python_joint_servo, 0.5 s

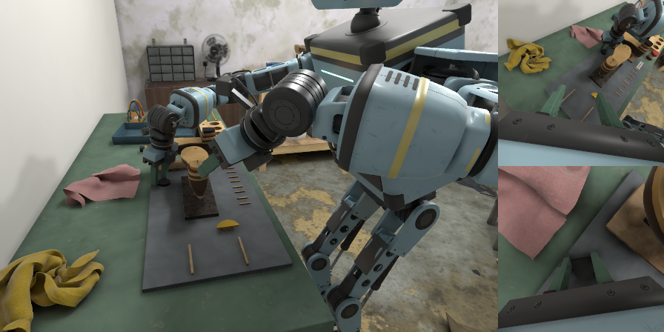R joints 96 18 -84 59 -115 80 82, 645 -169 29, 17 -12 -98, -62 -78 -1, 37. L joints 115 74 -87 115 -74 49 -17, 508 254 263, 42 -61 -67, -82 -57 0, 57. Torso joints 449. Base. Camera 574 749 501, -22 -87 -44, -97 24 1
right.servo_j([1.667, 0.308, -1.475, 1.033, -2.010, 1.401, 1.433])
right.gripper.move(0.037)
left.servo_j([2.006, 1.285, -1.523, 2.014, -1.284, 0.850, -0.303])
left.gripper.move(0.057)
torso.move(0.449)
base.move(0.000, 0.000, 0.000)

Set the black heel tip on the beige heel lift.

right.servo_j([1.786, 0.322, -1.422, 1.103, -1.955, 1.584, 1.572])
right.gripper.move(0.028)
left.servo_j([2.004, 1.285, -1.523, 2.013, -1.283, 0.849, -0.304])
